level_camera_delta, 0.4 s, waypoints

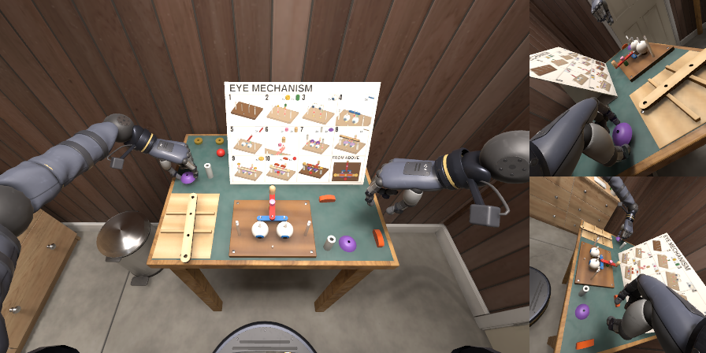R 249 438 263, 0 100 0, -87 0 50, 13, tips 15 27 124, 15 67 126, 6 43 74, -10 40 66, -21 39 60. L -243 583 458, 15 99 -1, -99 15 1, 24, tips 15 -19 125, 15 -73 125, 6 -44 67, -10 -41 61, -21 -40 55. Base. Head 0 52. Camera 1472, 0 79 61, 100 0 0

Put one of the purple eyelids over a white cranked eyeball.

R500500500500500500501t500500500i500500500m500500500r500500499l500500500 L611456429501478500485t500493499i501507499m500500500r499499499l501500500 B500500500 E500500
